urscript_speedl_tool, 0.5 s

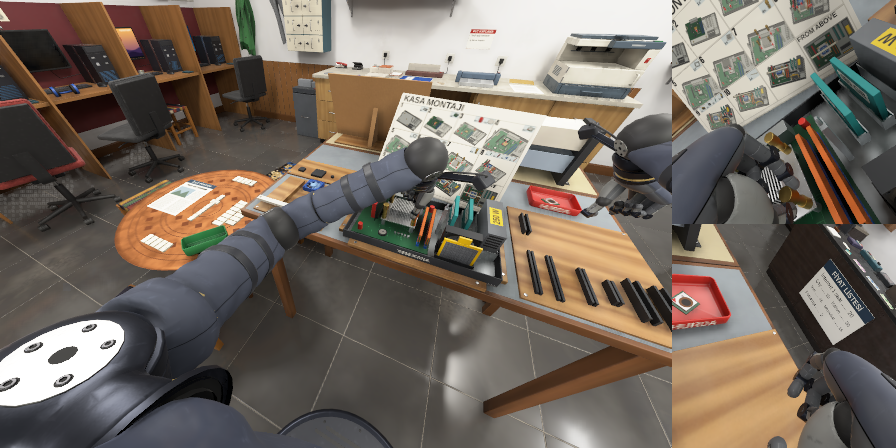R 613 340 394, -1 100 0, 99 0 14, 25, tips 17 19 106, 16 75 108, 6 44 74, -10 40 66, -21 39 60. L 210 372 447, 0 100 2, -42 2 -91, 0, tips 9 -36 124, 22 -57 126, 7 -45 69, -10 -41 62, -21 -41 56. Base. Camera 1262, 0 68 73, 100 0 0

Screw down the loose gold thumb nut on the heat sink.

speedl(in_tool([0.000, 0.000, 0.000, 0.00, 0.00, 0.00]), a=5) # right
rq_move(188) # right
set_thumb([0.000, 0.000, 0.000]) # right
set_index([0.000, 0.000, 0.000]) # right
set_middle([0.000, 0.000, 0.000]) # right
set_ring([0.000, 0.000, 0.000]) # right
set_little([0.000, 0.000, 0.000]) # right
speedl(in_tool([0.000, 0.000, 0.000, 0.00, 0.00, 0.00]), a=5) # left
rq_move(246) # left
set_thumb([-0.015, 0.034, 0.009]) # left
set_index([0.013, -0.033, 0.011]) # left
set_middle([0.000, 0.000, 0.000]) # left
set_ring([0.000, 0.000, 0.002]) # left
set_little([0.000, 0.000, 0.000]) # left
set_base([0.000, 0.000, 0.000])
